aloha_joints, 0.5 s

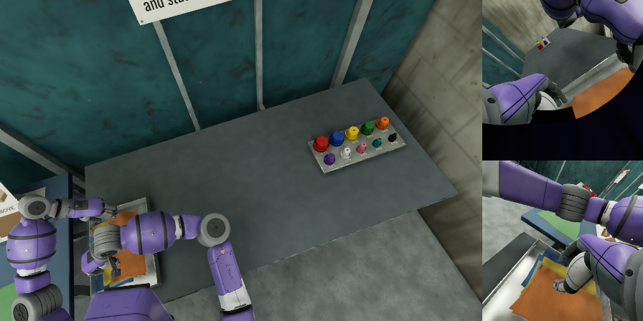R joints 139 6 -68 91 100 -75 0, 441 173 110, 0 0 -100, 1 100 0, 39, tips 15 20 124, 24 74 125, 6 74 125, -10 40 66. L joints 136 35 -64 59 113 -100 -56, 613 172 111, 0 0 -100, 1 100 0, 37, tips 15 -21 124, 24 -73 126, 7 -73 125, -10 -40 66. Torso joints 190. Base. Camera 204 -284 989, 46 -8 -88, -30 -95 -8
[2.377, 0.610, -1.110, 1.038, 1.973, -1.744, -0.980, 0.39, 0.015, -0.021, 0.124, 0.024, -0.073, 0.126, 0.007, -0.073, 0.125, -0.010, -0.040, 0.066, 2.425, 0.100, -1.195, 1.590, 1.745, -1.307, -0.008, 0.40, 0.015, 0.020, 0.124, 0.024, 0.074, 0.125, 0.006, 0.074, 0.125, -0.010, 0.040, 0.066, 0.190, 0.000, 0.000, 0.000]

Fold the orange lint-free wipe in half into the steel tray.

[2.408, 0.580, -1.100, 1.031, 1.975, -1.759, -0.939, 1.00, 0.015, 0.012, 0.123, 0.024, -0.103, 0.125, 0.007, -0.106, 0.125, -0.010, -0.041, 0.066, 2.454, 0.167, -1.159, 1.623, 1.801, -1.348, -0.017, 1.00, 0.016, -0.012, 0.123, 0.023, 0.103, 0.125, 0.006, 0.107, 0.125, -0.010, 0.040, 0.066, 0.191, 0.000, 0.000, 0.000]
